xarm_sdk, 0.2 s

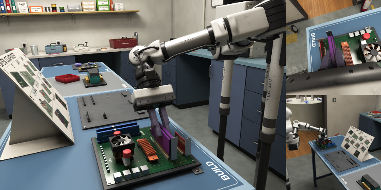R 647 357 71, -7 62 -78, 100 10 -1, 15. Base. Camera 804 848 335, -21 -93 -30, -97 23 -5
arm.set_servo_cartesian([646.7, 357.3, 70.8, -179.1, -38.8, 95.0])
arm.set_gripper_position(113)
base.move(0.0, 0.0, 0.0)

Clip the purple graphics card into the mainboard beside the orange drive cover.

arm.set_servo_cartesian([646.8, 358.7, 62.7, -178.9, -39.2, 94.8])
arm.set_gripper_position(2)
base.move(0.1, 0.1, 0.0)
